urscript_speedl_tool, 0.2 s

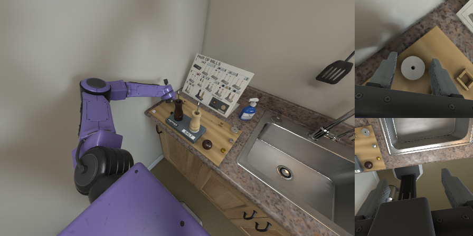R 480 117 170, 0 100 0, 76 0 -66, 94. L -55 564 685, 3 77 64, 100 0 -4, 58. Base. Head 41 49. Camera 603, 0 75 66, 100 0 0

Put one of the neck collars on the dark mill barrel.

speedl(in_tool([0.000, 0.000, 0.000, 0.00, 0.00, 0.00]), a=5) # right
rq_move(0) # right
speedl(in_tool([0.000, -0.001, 0.002, 0.00, 0.00, 0.00]), a=5) # left
rq_move(246) # left
set_base([0.000, 0.000, 0.00])
set_head([0.00, 0.00])
